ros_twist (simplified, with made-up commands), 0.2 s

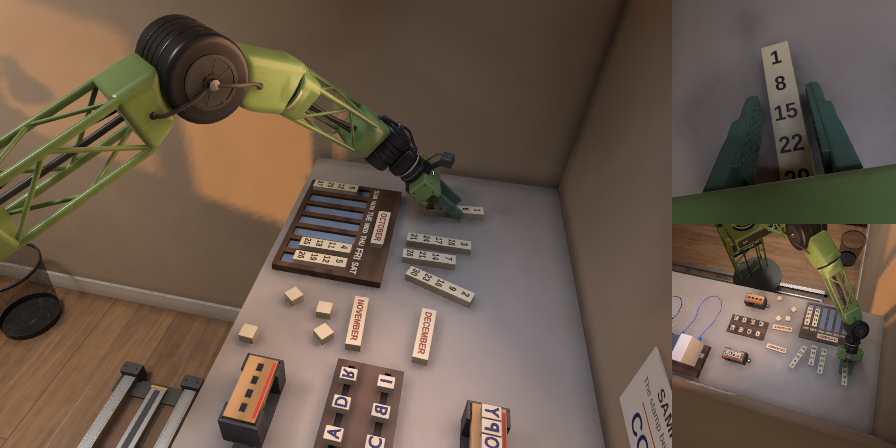R 1223 -69 17, 56 -51 -66, -67 -74 0, 38. Base. Camera 490 -624 702, 44 63 -64, 82 -57 0

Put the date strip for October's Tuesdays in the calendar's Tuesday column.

twist: {linear: {x: 0.000, y: 0.000, z: 0.000}, angular: {x: 0.00, y: 0.00, z: 0.00}}
gripper: {position: 0.016}
cmd_vel: {linear: {x: 0.000, y: 0.000}, angular: {z: 0.00}}
